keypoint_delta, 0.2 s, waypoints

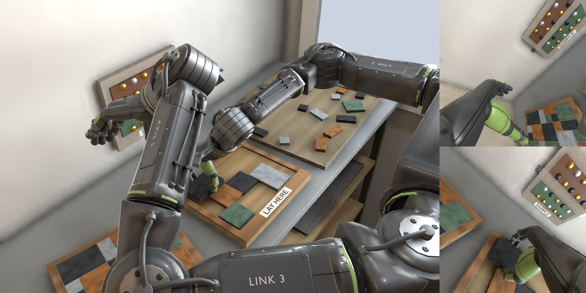R -79 651 675, 3 100 -3, -76 4 65, 54, tips 15 11 125, 24 80 125, 7 80 125, -10 42 56, -22 41 51. L -187 426 529, -29 94 -15, 79 15 -59, 96, tips 15 12 123, 21 -106 124, 4 -106 125, -13 -107 122, -28 -104 102. Base. Camera 701, -3 63 78, 100 5 0

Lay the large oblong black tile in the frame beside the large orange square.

R500504499488501511510500491t501514499i499494500m500494499r500500501l501499501 L500500500 B500500500
